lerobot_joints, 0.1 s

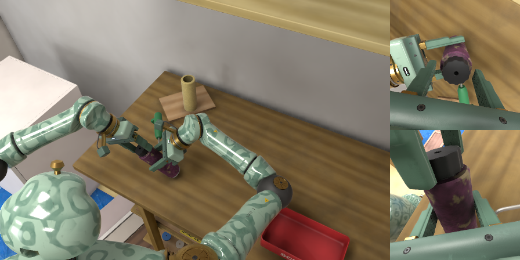R joints 86 50 -66 99 -91 79 -72, 556 -127 876, 0 73 -69, 100 1 1, 53. L joints 112 11 -84 81 -98 80 -156, 557 -97 945, 0 -53 -85, 38 78 -49, 60. Torso joints 173. Base. Camera -103 -260 1778, 65 -1 -76, -8 -99 -6
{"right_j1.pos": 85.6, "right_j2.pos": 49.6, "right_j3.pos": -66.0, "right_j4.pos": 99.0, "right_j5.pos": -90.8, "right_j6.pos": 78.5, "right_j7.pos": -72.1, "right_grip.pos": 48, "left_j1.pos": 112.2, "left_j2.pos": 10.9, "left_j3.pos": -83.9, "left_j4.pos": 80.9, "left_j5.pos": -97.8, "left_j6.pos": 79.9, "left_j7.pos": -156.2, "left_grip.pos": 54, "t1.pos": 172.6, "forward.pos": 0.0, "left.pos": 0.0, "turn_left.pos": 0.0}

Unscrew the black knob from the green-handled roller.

{"right_j1.pos": 85.3, "right_j2.pos": 49.7, "right_j3.pos": -65.8, "right_j4.pos": 99.0, "right_j5.pos": -90.4, "right_j6.pos": 78.1, "right_j7.pos": -72.4, "right_grip.pos": 39, "left_j1.pos": 110.7, "left_j2.pos": 11.0, "left_j3.pos": -81.9, "left_j4.pos": 81.3, "left_j5.pos": -100.2, "left_j6.pos": 81.4, "left_j7.pos": -138.4, "left_grip.pos": 23, "t1.pos": 172.1, "forward.pos": 0.0, "left.pos": 0.0, "turn_left.pos": 0.0}
